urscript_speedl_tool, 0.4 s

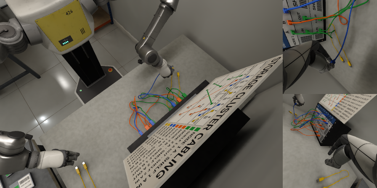R -325 748 -2, 25 97 4, 97 -25 -5, 8, tips 16 34 134, 17 68 135, 7 47 80, -11 43 71. L 163 782 490, 48 62 62, -42 -45 78, 0, tips 17 -40 134, 17 -61 136, 7 -48 67, -11 -47 60. Base. Camera 941, -1 93 38, 100 1 0

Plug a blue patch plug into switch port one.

speedl(in_tool([0.001, 0.001, 0.000, 0.00, 0.00, 0.00]), a=5) # right
rq_move(235) # right
set_thumb([0.000, 0.000, 0.000]) # right
set_index([0.000, 0.000, 0.000]) # right
set_middle([0.000, 0.000, 0.000]) # right
set_ring([0.000, 0.000, 0.000]) # right
speedl(in_tool([0.068, 0.018, 0.184, -0.11, 0.30, -1.23]), a=5) # left
rq_move(255) # left
set_thumb([0.000, -0.002, -0.002]) # left
set_index([0.000, 0.001, -0.003]) # left
set_middle([0.000, 0.000, 0.000]) # left
set_ring([0.000, 0.000, 0.000]) # left
set_base([0.000, 0.000, 0.000])
